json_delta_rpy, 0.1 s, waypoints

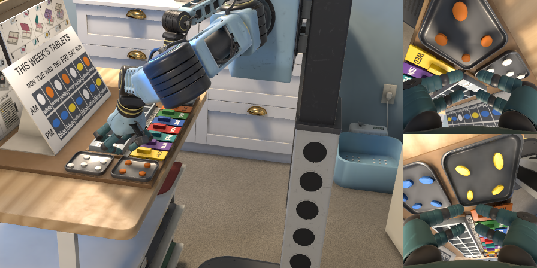R 343 -184 824, 6 27 -96, -98 21 0, 16, tips 19 -16 109, 19 16 109, -19 16 109, -19 -16 109. L 353 201 829, 27 -27 -92, 71 70 0, 20, tips 19 18 109, 19 -18 109, -19 -18 109, -19 18 109. Base. Camera -85 1421 1492, 17 -88 -43, -98 -21 3

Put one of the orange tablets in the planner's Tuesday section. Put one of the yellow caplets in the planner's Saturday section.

{"right": {"position": {"x": -0.4, "y": 0.7, "z": -0.7}, "rotation": {"roll": 0.1, "pitch": 0.0, "yaw": 0.1}, "thumb": {"thumb_x": 0.0, "thumb_y": 0.4, "thumb_z": 0.3}, "index": {"index_x": 0.0, "index_y": 0.3, "index_z": 0.0}, "middle": {"middle_x": 0.0, "middle_y": 0.3, "middle_z": 0.0}, "ring": {"ring_x": 0.0, "ring_y": -0.6, "ring_z": 0.3}}, "left": {"position": {"x": -4.8, "y": -2.7, "z": -4.4}, "rotation": {"roll": -0.4, "pitch": -0.2, "yaw": 1.3}, "thumb": {"thumb_x": 0.0, "thumb_y": 0.3, "thumb_z": -0.1}, "index": {"index_x": 0.0, "index_y": -0.3, "index_z": -0.2}, "middle": {"middle_x": 0.0, "middle_y": -0.3, "middle_z": -0.2}, "ring": {"ring_x": 0.0, "ring_y": 0.6, "ring_z": -0.3}}, "base": {"forward": 0.7, "left": -0.5, "turn_left": 0.0}}
